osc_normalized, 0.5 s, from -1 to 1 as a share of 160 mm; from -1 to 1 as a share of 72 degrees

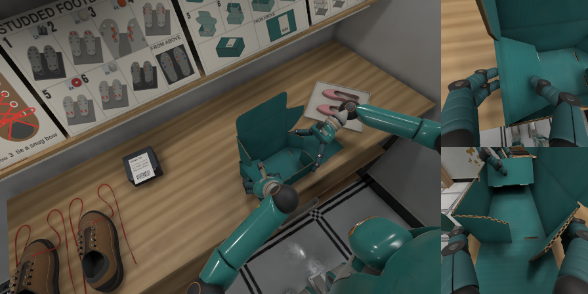R 500 -117 849, -2 89 -46, 100 2 0, 126, tips 0 -82 141, 12 83 141, -12 81 142. L 475 83 879, 61 -11 -78, -17 -98 1, 49, tips 0 35 145, 12 -33 146, -12 -30 146. Base. Camera 203 298 1636, 51 -19 -84, -48 -87 -10

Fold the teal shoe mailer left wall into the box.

[0.000, 0.000, 0.000, 0.000, 0.000, 0.000, -1.00, 0.000, 0.067, 0.029, 0.000, -0.026, 0.012, 0.000, -0.055, 0.025, 0.001, 0.025, -0.041, -0.003, 0.011, 0.034, 0.28, 0.000, 0.025, 0.012, 0.000, -0.017, 0.005, 0.000, -0.011, 0.008, 0.000, 0.000, 0.000]
